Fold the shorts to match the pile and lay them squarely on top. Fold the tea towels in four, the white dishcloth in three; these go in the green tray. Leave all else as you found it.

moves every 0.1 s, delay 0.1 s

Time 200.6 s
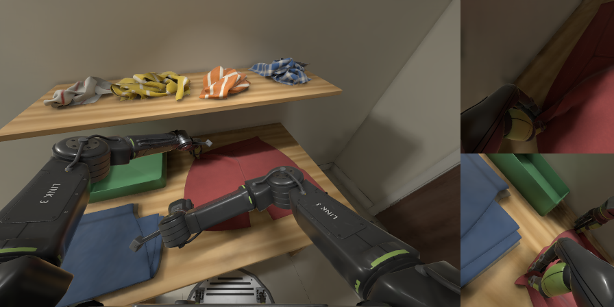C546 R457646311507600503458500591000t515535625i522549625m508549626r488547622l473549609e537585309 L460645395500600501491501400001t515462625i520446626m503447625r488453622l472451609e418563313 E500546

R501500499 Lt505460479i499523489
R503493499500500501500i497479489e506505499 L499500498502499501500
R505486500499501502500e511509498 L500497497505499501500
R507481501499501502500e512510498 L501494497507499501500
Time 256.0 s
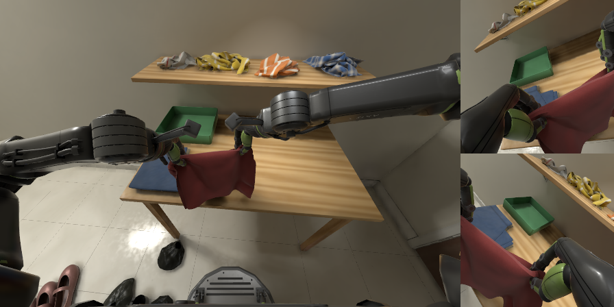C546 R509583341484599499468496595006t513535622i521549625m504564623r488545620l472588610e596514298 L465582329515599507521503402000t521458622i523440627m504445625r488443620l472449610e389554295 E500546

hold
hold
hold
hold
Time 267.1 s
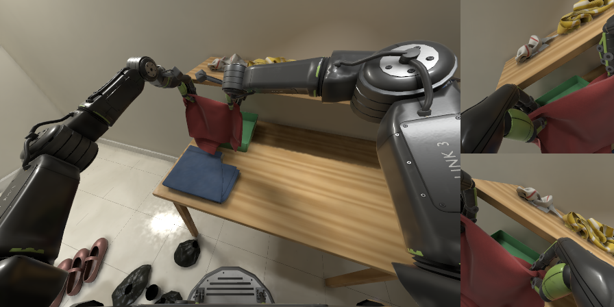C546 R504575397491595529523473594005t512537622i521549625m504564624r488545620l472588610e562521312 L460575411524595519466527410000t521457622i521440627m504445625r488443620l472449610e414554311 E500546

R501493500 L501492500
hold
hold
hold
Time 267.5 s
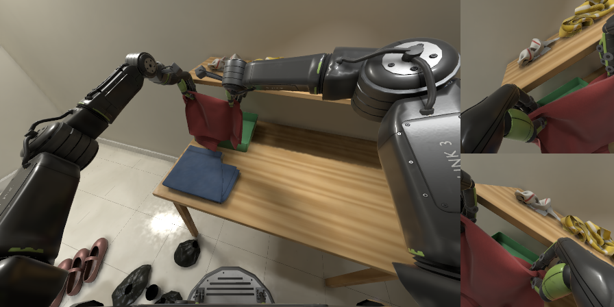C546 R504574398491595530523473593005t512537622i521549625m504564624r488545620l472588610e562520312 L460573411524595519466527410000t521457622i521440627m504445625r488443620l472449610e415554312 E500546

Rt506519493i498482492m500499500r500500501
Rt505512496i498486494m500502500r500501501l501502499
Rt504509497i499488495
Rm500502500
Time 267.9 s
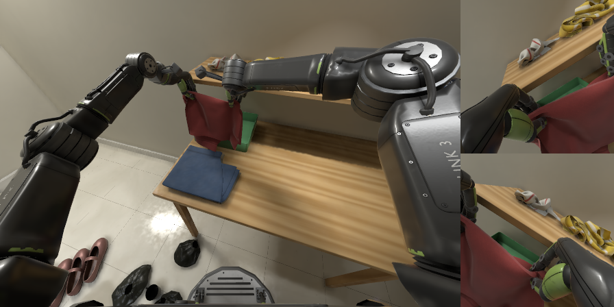C546 R504574398491595530523473593006t512535622i522548625m504565624r488545620l473587610e562521312 L460573411524595519466527410000t521457622i521440627m504445625r488443620l472449610e415554312 E500546

Rt504514496i497488495m500501500
Rt505518494i496487494m500499500
Rt505522492i497485493r500499500
Rt506525489i498482491m500497499l500502499
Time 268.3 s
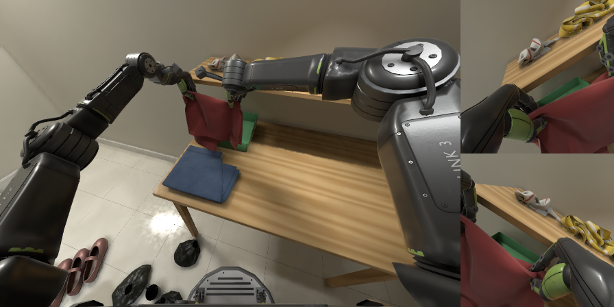C546 R504574398491595530523473593006t512535623i522548625m504565624r488546620l473587610e562521312 L460573411524595519466527410000t521457622i521440627m504445625r488443620l472449610e415554312 E500546

Rt506524489
Rt506525489r500499499
Ri497480490
R502498498
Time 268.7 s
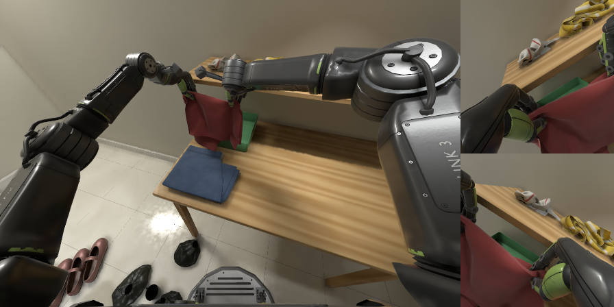C546 R504574398491595530523473593005t512537622i521549625m504564624r488544620l473585610e562520312 L460573411524595519466527410000t521457622i521440627m504445625r488443620l472449610e415554312 E500546

Rt507525489
R501502498501500500500t506526488m500497499 L501502498501500500500
R500509497i496479490 L500508496
R500513495501500500500 L499512495501500499500
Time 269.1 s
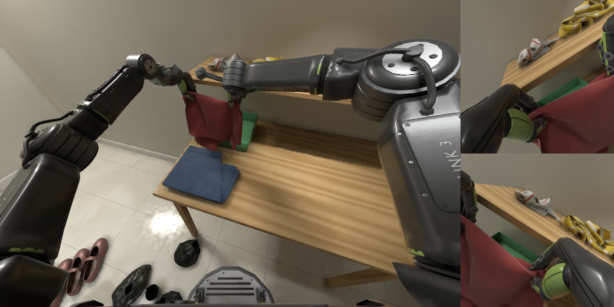C546 R504576397491595531523472593004t512537622i522549625m504564624r488544619l473585610e562521312 L460575411524595520466528410000t521457622i521440627m504445625r488443620l472449610e413555311 E500546

R499512493502500499500t506519492i497483492m501499499r500501501 L499513493502500499500e491508496
R499510491502500499500t505512496i497488495m500501500r500502501l500504499 L498510491
R498509488502500500500t504509497i498489495m500502500 L498508487502500499500
R498508485502500500500e503506502 L497507484503500499500
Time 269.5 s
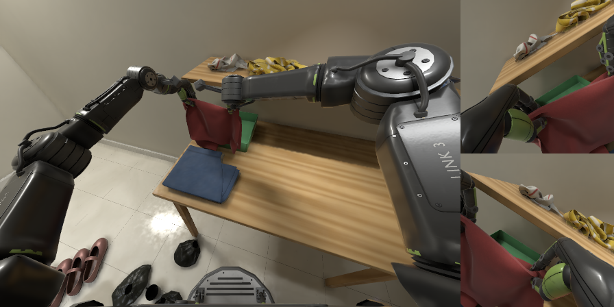C546 R503581394492594533523469592006t510536623i519550625m504565624r488545620l472588610e563522313 L460581408526594523466531411000t521457622i521440627m504445625r488443620l472449610e408559308 E500546

R497507483503500499500e504509503 L496507483503500499500
R496507483503500499500 L496507483502500499500
R496509483503500499500r500501500 L496508483502500499500
R496510483503500499500 L496508483504500499500
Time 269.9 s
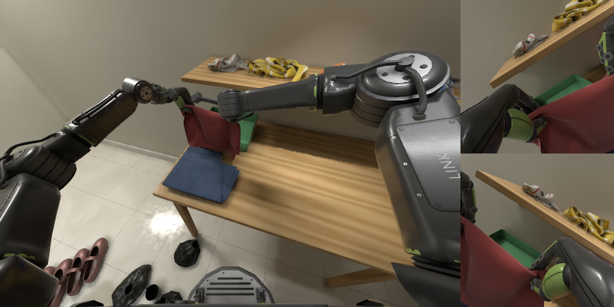C546 R500585387493592538522464591007t512535623i522549625m504566624r488546620l472589609e564524313 L457584401527592527467535412000t521457622i521440627m504445625r488443620l472449610e399563302 E500546

R496510483503500499500 L496510482504500498500
R497510483504500499500 L496510483503500498500
R497511482504500499500 L496511483503500499500
R496513482504500499500 L496512482504500499500
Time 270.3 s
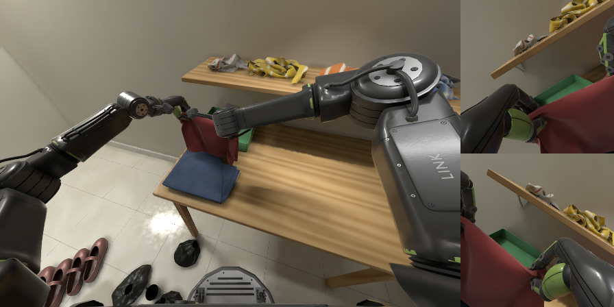C546 R498590380495590543522459589007t512535622i522549625m504566624r488547620l472589609e562525314 L455590394529590532468541415000t521457622i521440627m504445625r488443620l472449610e392568295 E500546

R496513483504500499500 L496512482505500498500
R496514483504500499500 L495513483504500498500
R496514483505500499500 L496514483504500498500
R496515483505500499500 L496514483505500498500
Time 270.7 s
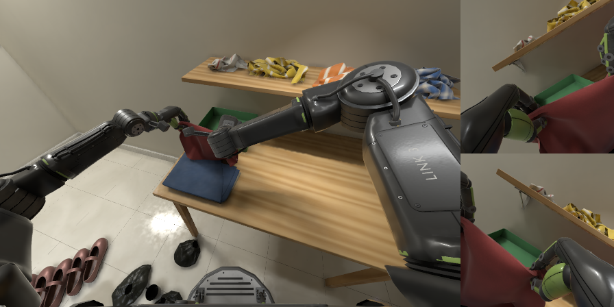C546 R496596374496587549521452585007t512535622i522549625m504566624r488547620l472589609e559529315 L453596387531587538469548418000t521457622i521440627m504445625r488443620l472449610e387572287 E500546

R496516482505500499500 L496515482505500499500
R496516483505500499500 L496515482504500499500
R496516483504500499500 L496515483504500498500
R497515484504500499500 L496515483504500498500
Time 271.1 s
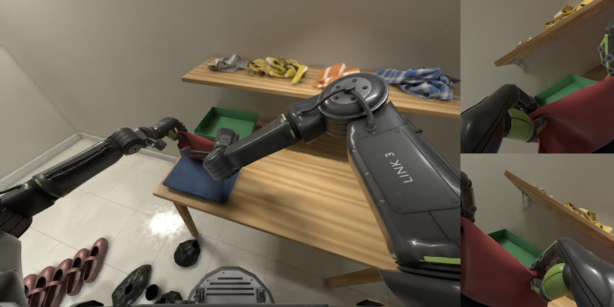C546 R494604367497583555520446582006t512536622i522549625m504566624r488547620l472589609e553534317 L451603380533583544470554421000t521457622i521440627m504445625r488443620l472449610e383577278 E500546

R497515483505500498500 L496515483504500498500
R496514483505500499500e491524503 L497514484505500498500
R496515484504500499500e497531504 L496514484505500499500
R497515485504500499500e495530502 L497514485504500499500
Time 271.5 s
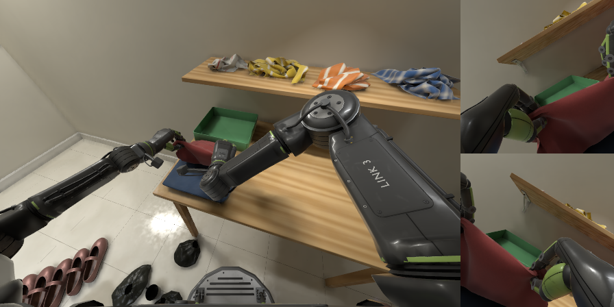C546 R492611360499579561519440578006t512536622i522549625m504566624r488547620l472589609e550544318 L449610374535579550472560425000t521457622i521440627m504445625r488443620l472449610e381584270 E500546

R497513486505500499500e494528501 L497513485504500498500
R497514485504500499500e493525500 L496514485504500498500e501509489
R497511487504500499500e487515498 L496511486504500499500e501511483
R497514487504500499500e482511497 L497513486503500499500
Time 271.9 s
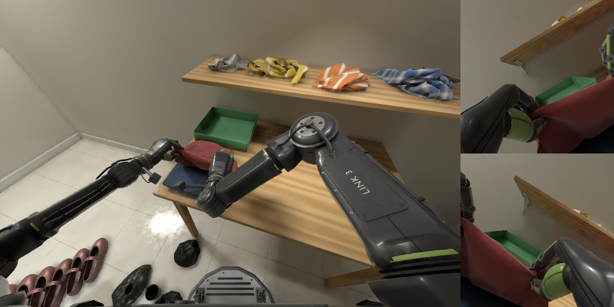C546 R490617354500575566518435574006t512536622i522549625m504566624r488547620l472589609e546553318 L447616368537575554473565429000t521457622i521440627m504445625r488443620l472449610e381589262 E500546

R497512487504500499500e482507497 L497512487504500498500
R497511487504500500500e481507496 L497511488504500499500
R497511487504500499500e484509496 L498511487504500499500
R498510488504500499500e484511495 L497509488504500499500
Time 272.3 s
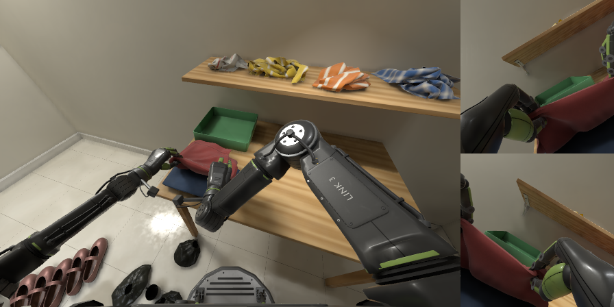C546 R488622349501571571517430570006t512536622i522549625m504566624r488547620l472589609e539557317 L445621363539571559474570433000t521457622i521440627m504445625r488443620l472449610e383596254 E500546

R498511488503500499500e485511495 L497511488503500499500
R497510489503500499500e486510495 L497510489504500498500
R498510489504500499500e486513494 L498510489504500498500
R499507491e489509495 L498507491
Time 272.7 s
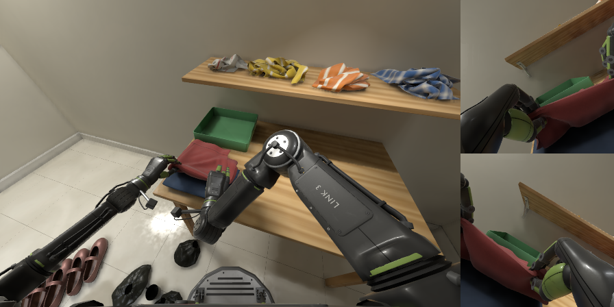C546 R487627345502567574516426566006t512536622i522549625m504566624r488547620l472589609e533562315 L444627358541567562476574437000t521457622i521440627m504445625r488443620l472449610e386601247 E500546

R500503495501500500500
hold
hold
hold
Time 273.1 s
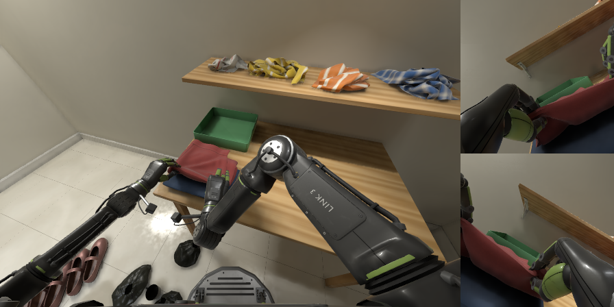C546 R487628344502566575516426565006t512536622i522549625m504566624r488547620l472589609e531563314 L444628357541566563476574437000t521457622i521440627m504445625r488443620l472449610e386602246 E500546

hold
R501503499 L502503498502500500500
R502508498501500500500 L503508498502500499500
R503510498 L503511498502499499500
R503510499501500500500e494506497 L503511498502500499500
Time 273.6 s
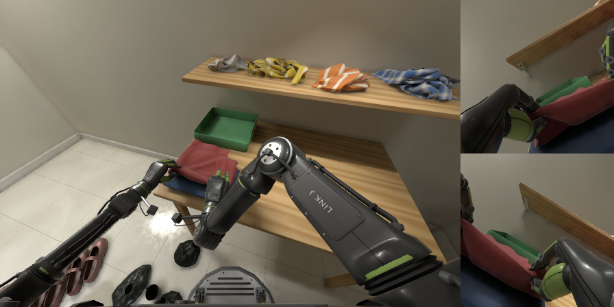C546 R487631343502566575516425565006t512536622i522549625m504566624r488547620l472589609e531566313 L444630357541565564477575439000t521457622i521440627m504445625r488443620l472449610e389605244 E500546

R503510499501500500500e494505497 L502511498502500499500
R503509498e495506497 L502509499503500500500
R502505499 L502505499
hold
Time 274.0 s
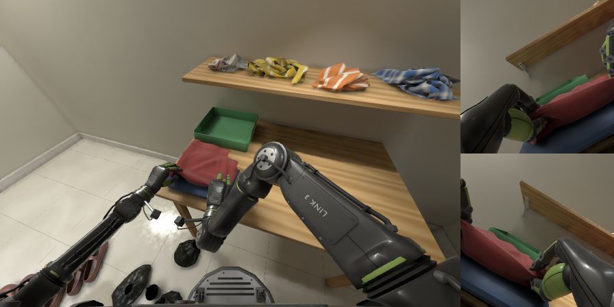C546 R488635343502565576516425564006t512536622i522549625m504566624r488547621l472589609e529567313 L445634357542562566477578441000t521457622i521440627m504445625r488443620l472449610e392608244 E500546

Rt504512496i497488495m500499500
Rt505515495i497486494m500498500
Rt506520492i497483492m500497499r500499499 B499500500
Rt507523490i498481491m500497499 B492503500
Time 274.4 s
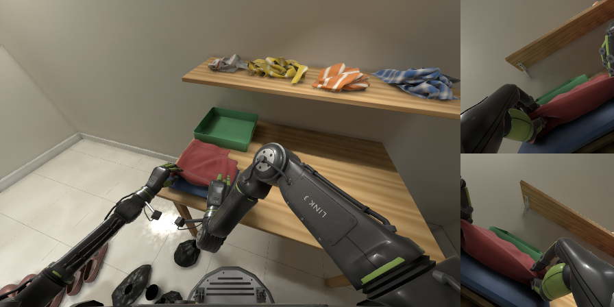C546 R488635343502565576516425564005t511536622i520549625m504564623r488547620l472589609e529567312 L445635357542562566477578441000t521457622i521440627m504445625r488443620l472449610e391608244 E500546

Rt507526488i498479490m500496499r500499499l500499500 B481506500
Rt507527487i497478489 B475508500
Ri496478489 B481506500
Rt506520492i497482492m501500500l500499500
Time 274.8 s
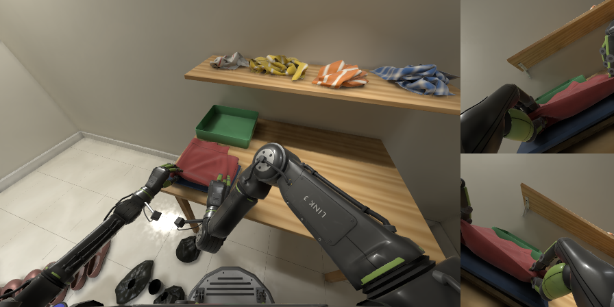C546 R488634343503565576515424564003t511538622i521549625m504562623r488546620l472588609e529567314 L445634357542562566477578442000t521457622i521440627m504445625r488443620l472449610e392608245 E500546

Rt505512496i498486494m500502501r500501501
Rt505508497i498488495m500503501r500502501 L504502507499500500500
hold
hold
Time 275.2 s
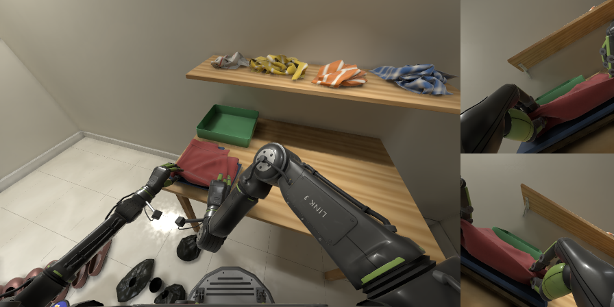C546 R488635343502565576516425564005t512536622i522548625m504565624r488547620l472587609e529567312 L445635357542562566477578441000t521457622i521440627m504445625r488443620l472449610e391608243 E500546

hold
hold
L501499500
hold
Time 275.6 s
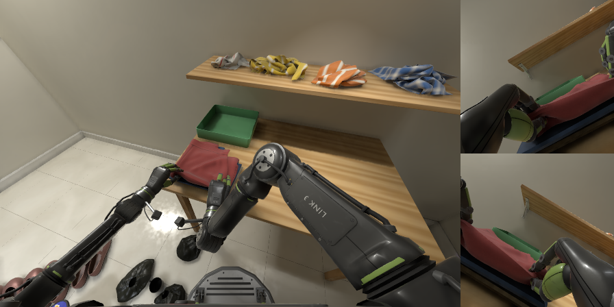C546 R488635343503565576516425564006t512536622i522548625m504565624r488548620l472587609e529567313 L445635357542562566477578441000t521457622i521440627m504445625r488443620l472449610e392608244 E500546

hold
R501498499 L501498499
Rt504507498i498495498m500501500r499504501l500498500 Lt498478489i499521491m500506496r500498501l499497500
R501498499t504496501i500510502m500505501r499515502l500496500 L501497499t495499498i500503497m500494499r500490502l497488501
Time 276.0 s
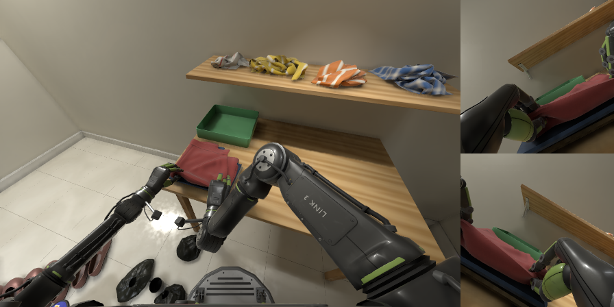C546 R488635343503565576516425564006t511535622i522548625m504566624r488549621l472586609e529567313 L445635357542562566477578441000t521457622i520440627m504445625r488443620l472449609e391608244 E500546

R501498499t504486502i500521502m500509501r499526502l499495500 Lt494520502i501486499m500484500r500483502l500478500
R501497499t504483502i500524501m500508501r500520501l500493500 L501497500t494525502i501485499m500487500r500486501l502482500
Rt501485501i499521498r501510499l500495500 Lt496526502i501484499m500485501r500490500l502486499
R500497500t500493500i499511498m500502500r500505499 L501497499i500494499m500492500l501492499
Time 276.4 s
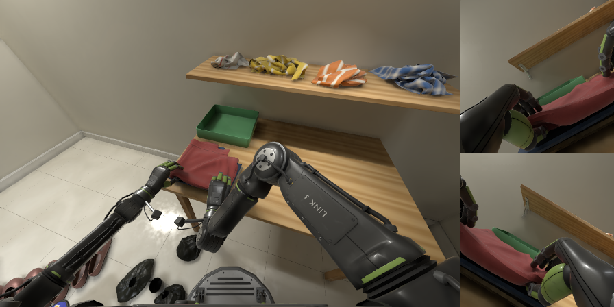C546 R488634343503565576516425564038t515520624i521571626m504574625r488572622l472579609e529567313 L445634357542562566477578441036t515478624i521425626m504429625r488426622l472428610e391608244 E500546

Rt500499500 Lt499505500
R501498499 L500499499i500502500m500499500
R501498499 L500498499
R501498499 Lt500502501
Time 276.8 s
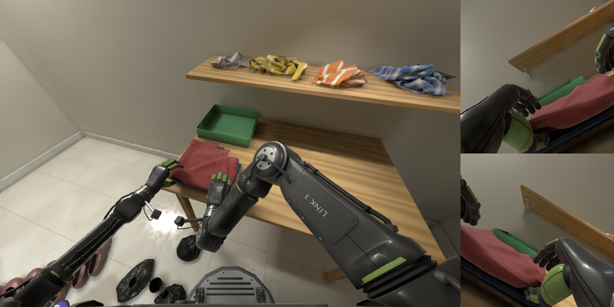C546 R488634343503565576516425564042t515518624i521575625m504575625r487575622l472578609e529566313 L445633357542562566477578441043t515482624i521425625m504424625r487424622l472423609e391607244 E500546

Lt500501501
Lt500500501
Lt500499500
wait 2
L502499500
hold
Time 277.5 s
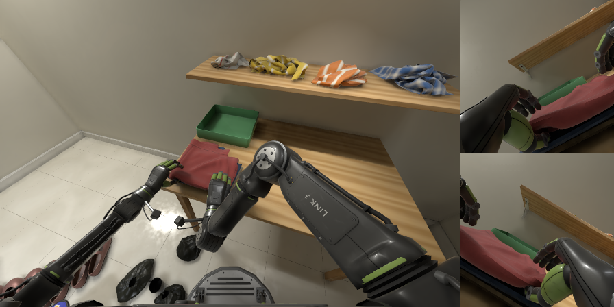C546 R488633343503565576516425564041t515519624i521575625m504575625r487575622l472578609e529566313 L445633357542562566478578441042t515482624i521425625m504424625r487424622l472423609e391607244 E500546

hold
hold
B496501500
B484504500
Lt500501500 B472507500
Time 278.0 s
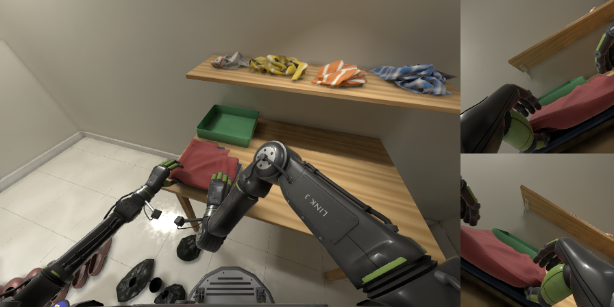C546 R488634343502565576516425564041t515519624i521575625m504575625r487575622l472578609e528566310 L445633356542563566477577441041t515481624i521425625m504424625r487424622l472423609e390607241 E500546

L499497494 B467509500
B473507500
B487503500
hold
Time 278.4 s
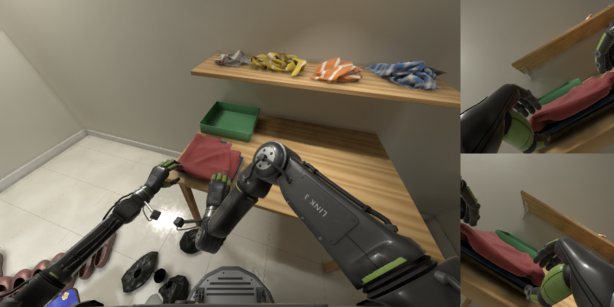C545 R488633344503564576515424563041t515519624i521575625m504575625r487575622l472578609e530566315 L445633358542562567478578442042t515482624i521425625m504424625r487424622l472423609e392607246 E500546

hold
hold
hold
hold
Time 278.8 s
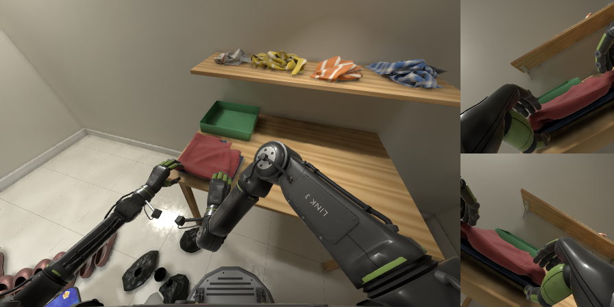C546 R488634343502565576516425564041t515519624i521575625m504575625r487575622l472578609e529566311 L445634357542563566477577441042t515482624i521425625m504424625r487424622l472423609e391607242 E500546

hold
hold
hold
hold
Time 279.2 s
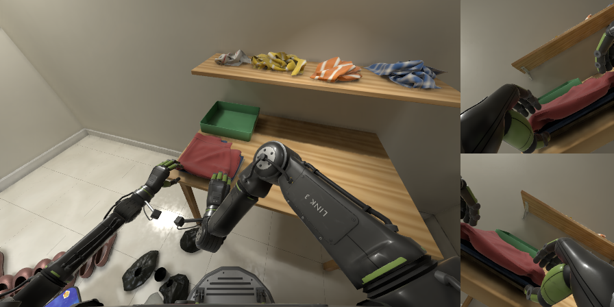C546 R488633343503565576516425564041t515519624i521575625m504575625r487575622l472578609e529566313 L445633357542562566477578441042t515482624i521425625m504424625r487424622l472423609e391607244 E500546

R505488501497499501500t500494500i500506500m500506500r500506500l500505500e512490506 L503487499497500501500t500506500i500493500m500494500r500494500l500494500
R510476502493499501500t500482500i500518500m500518500r500518500l501514499e525478512 L505475499494499502500t500518500i500482500m500482500r500484500l501485499
R513471503492499502500t500473499i500528499m500527500r500528500l500522495e529474512 L507471500492499503500t500528499i500475500m500476501r500477501l500478495
R514472504492498502500t500476499i500524499m500524500l501517494e533477510 L507474500491500504500t500524499i500480500m500476500r500479500l500482494
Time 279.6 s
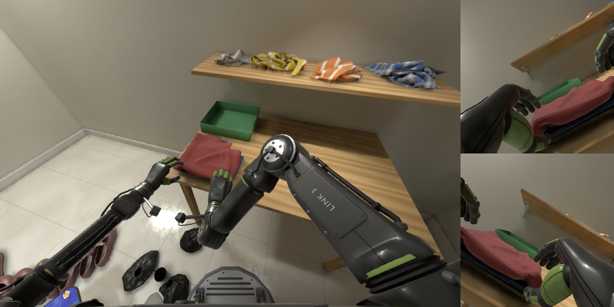C546 R491627344501570571516430569064t515508625i521587626m504587626r487587622l472589609e538559317 L446627357540567562477573436065t515493625i521413626m504413626r487414622l472411609e387602246 E500546

R516472505491498502500t500485498l500512494e538479508 L507476501491499504500
R518473505490498502500t500494499r500506499e539476506 L507479502491499504500i500494499r500492499l499494497
R520473505491498501500 L507481503491498505500
R523474505491498500500 L507484504491497505500l500498499
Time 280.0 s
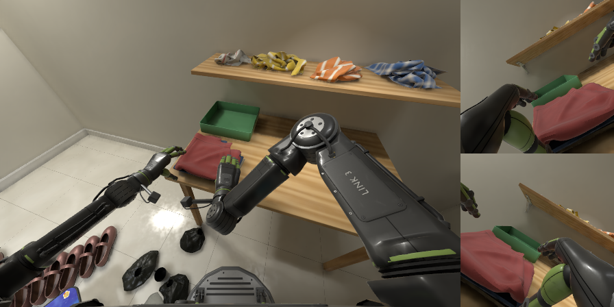C546 R497616346497579561516441579096t515488623i521606624m504606626r487606622l472603603e555548319 L449618358534578553474562426096t515511623i521396625m504394626r487395622l472397603e381593254 E500546

R526474505490499500500 L507486505491498506500r500499500
R528473505489499501500 L507485506491498507500
R530474505489498501500 L508485507490497506500
R532475505489498500500e552479481 L509487508490497506500
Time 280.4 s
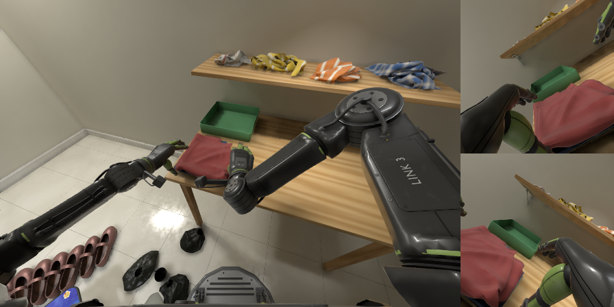C546 R509606348495588547514454588096t515488623i521606624m504606626r487607621l472604603e574534315 L451613360525587542472548417096t515512623i521396625m504394626r487393622l472396602e381589265 E500546

R533477505489498500500e552484477 L509488510490497506500
R534479504490498500500 L509490511491497506500
R533480504491498500500 L508490511492498506500
R533483503491499500500 L507493511492498506500
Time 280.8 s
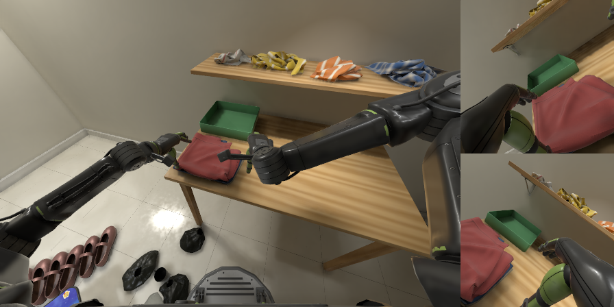C546 R523595350494594532511468594096t515488623i521606624m504606626r487607621l472604603e595525304 L454608365515594530473533410096t515512623i521396625m504394626r487393622l472396602e387587278 E500546

R532486503492499501500 L506495511492497505500
R531488503492499501500 L506496511492498505500
R531489503492499500500 L506496511493498505500
R528491502494499500500 L505497510494498504500
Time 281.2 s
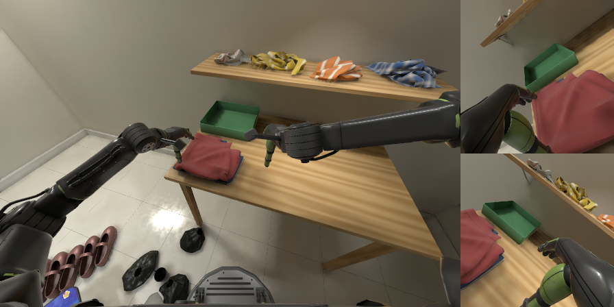C546 R537590351492598519509481598096t515488623i521606624m504606626r487607621l472604603e609523292 L456606370507598518474519405096t515512623i521396625m504394626r487393622l472396602e394585289 E500546

R517494501496499500500 L503498505
hold
R500499499
hold
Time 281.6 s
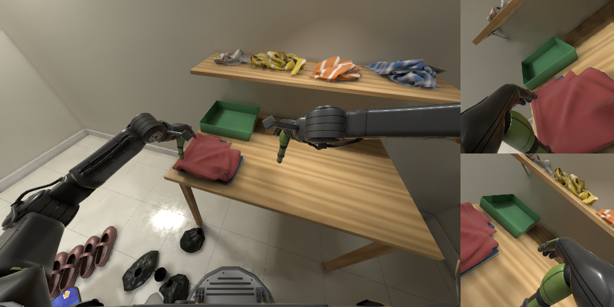C546 R543588351492599514508486599096t515488623i521606624m504606626r487607621l472604603e612524288 L457606371504599513475514404096t515512623i521396625m504394626r487393622l472396602e395584291 E500546

hold
hold
L500499499500500501500
hold
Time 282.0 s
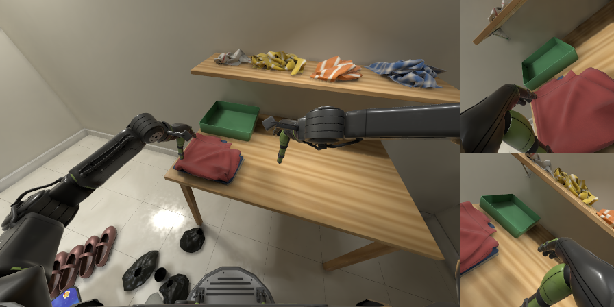C546 R543588351492599514508486599096t515488623i521606624m504606626r487607621l472604603e612524288 L457606371503599514475514404096t515512623i521396625m504394626r487393622l472396602e396584291 E500546

hold
hold
L500498499 B502500499
B510497495
L500499500 B522494488
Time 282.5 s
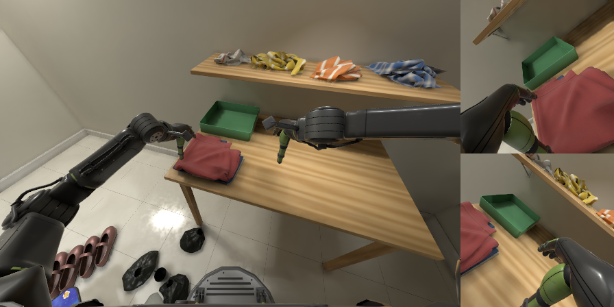C546 R543588352492599515508486599096t515488623i521606624m504606626r487607621l472604603e613524290 L457605372503599514474514404096t515512623i521396625m504394626r487393622l472396602e397584293 E500546

B534490482
B542488478
B546486476
R501500500 B546486476
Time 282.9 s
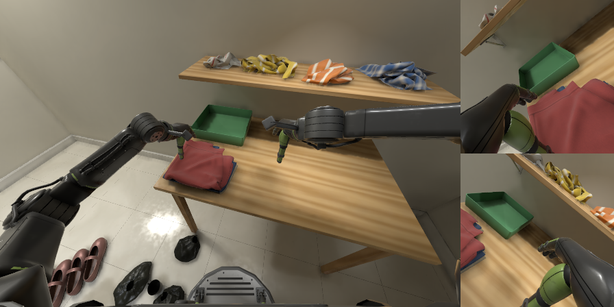C546 R543589352492599514508486599096t515488623i521606624m504606626r487607621l472604603e613524290 L457606372503599514474514404096t515512623i521396625m504394626r487393622l472396602e398584295 E500546

B542488478
B534491482
B523493487
B511497494
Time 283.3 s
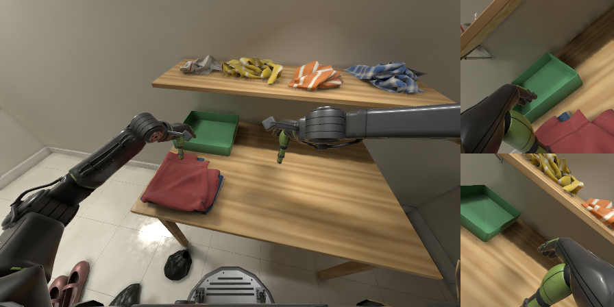C546 R543589350492599514508487599096t515488623i521606624m504606626r487607621l472604603e612523287 L457606370503599513474514404096t515512623i521396625m504394626r487393622l472396602e396584291 E500546

hold
hold
hold
hold
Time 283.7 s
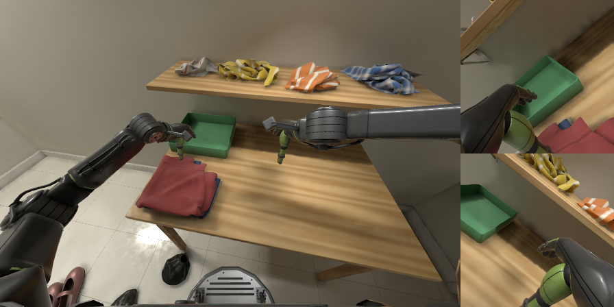C546 R543588351492599515508486599096t515488623i521606624m504606626r487607621l472604603e612524289 L457605371503599514474514404096t515512623i521396625m504394626r487393622l472396602e396584292 E500546

hold
hold
R500499498
hold
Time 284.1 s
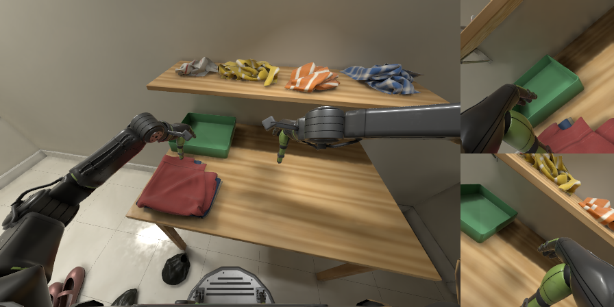C546 R543589351492599514508487599096t515488623i521606624m504606626r487607621l472604603e612524288 L457606371503599513474514404096t515512623i521396625m504394626r487393622l472396602e396584291 E500546

hold
hold
hold
hold
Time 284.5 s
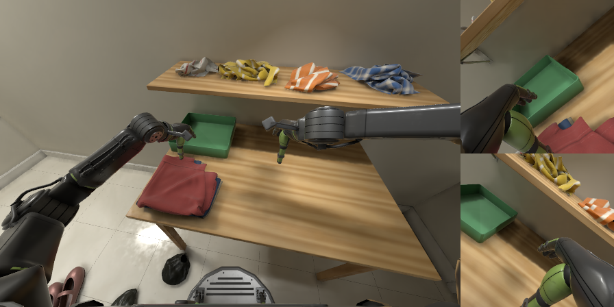C546 R543588351492599514508486599096t515488623i521606624m504606626r487607621l472604603e612524289 L457606372503599514475514404096t515512623i521396625m504394626r487393622l472396602e396584291 E500546

hold
hold
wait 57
L496506497497499501500
L492513496493498501500
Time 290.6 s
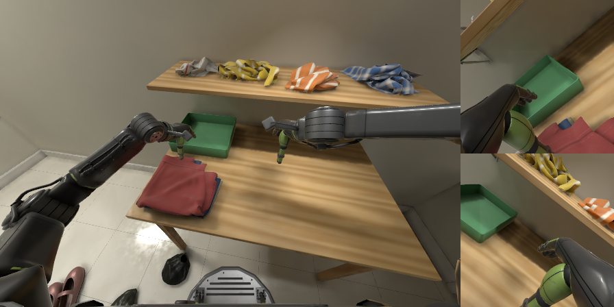C546 R543589351492599514508486599096t515488623i521606624m504606626r487607621l472604603e612524289 L456606371503599513475513404096t515512623i521396625m504394626r487393622l472396602e396584291 E500546

L490518495491498502500
L490519495490498502500
L491521496489498502500
L492523497489497503500
